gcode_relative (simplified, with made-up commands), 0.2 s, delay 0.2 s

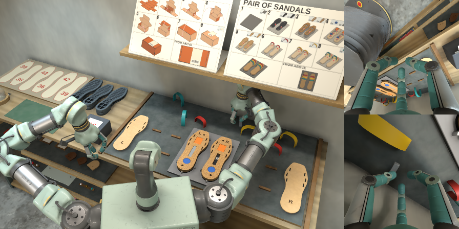R 596 -463 50, 8 5 -100, 30 95 7, 28, tips 0 -22 146, 19 11 146, -19 11 146. L 371 188 161, 6 -17 -98, 67 74 -9, 20, tips 0 18 147, 16 -9 147, -15 -9 147. Base. Camera -508 -20 1076, 75 -8 -65, -13 -99 -2

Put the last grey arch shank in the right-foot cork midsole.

T1 G91 G1 X1.7 Y-3.3 Z-1.8 A-0.3 B0.1 C-0.2 S28.6
T2 G91 G1 X0.0 Y0.0 Z0.0 A0.0 B0.0 C0.0 S20.5
